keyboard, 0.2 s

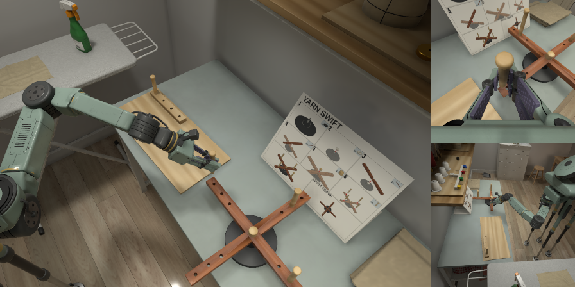R -6 807 534, 78 63 -4, -4 -3 -100, 15. Base. Camera 983, 0 80 60, 100 0 0

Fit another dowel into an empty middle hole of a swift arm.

> d17 f7 s34 e5 x15
